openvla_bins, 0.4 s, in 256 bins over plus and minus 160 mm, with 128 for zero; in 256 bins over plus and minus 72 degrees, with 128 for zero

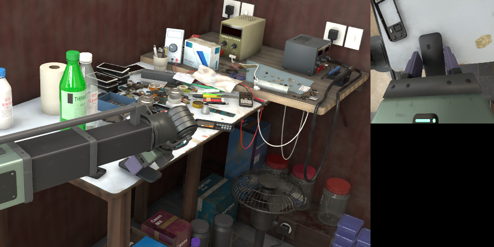R -114 98 1374, -56 54 63, 56 -31 77, 49. Base. Camera 709, 9 -90 -42

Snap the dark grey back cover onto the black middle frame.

115 109 130 136 123 140 106 128 128 128
